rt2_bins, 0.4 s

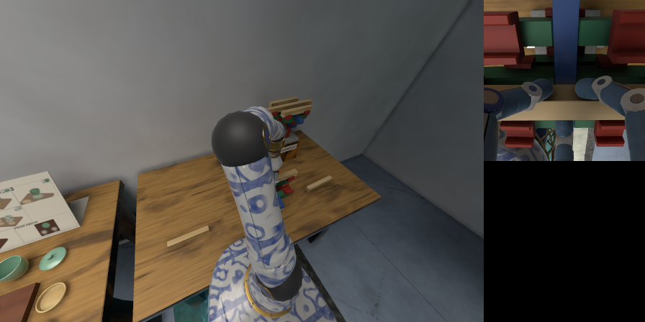R 387 -183 228, -4 0 -100, -51 -86 2, 29, tips 0 -21 146, 18 10 146, -23 13 147. Base. Head -24 45. Camera 15 118 802, 65 -29 -70, -41 -91 0

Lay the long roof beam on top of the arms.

0 128 128 128 128 128 128 200 128 126 128 131 128 128 122 131 130 128 128 128 128 128
